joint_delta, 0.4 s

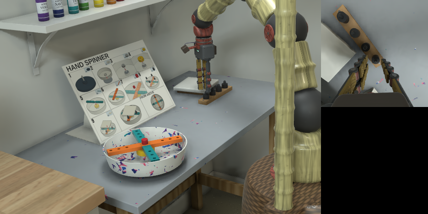R joints 25 25 26 68 0 61 90, 651 -284 70, 1 0 -100, -91 42 -1, 37. Torso joints 25. Base. Camera -615 1110 703, 70 -63 -35, -69 -72 -8

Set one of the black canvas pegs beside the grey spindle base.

R500504515510500471500500 B500500500
